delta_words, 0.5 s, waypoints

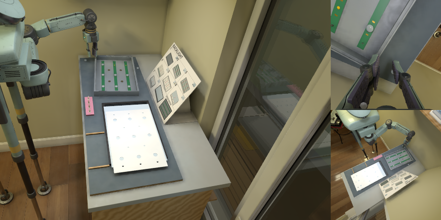R -369 833 1527, 0 100 0, -73 0 -68, 26. Base. Camera 913, 8 63 77, 99 -13 0

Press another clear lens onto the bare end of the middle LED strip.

R left 49 down 9 away 18 ccw 18
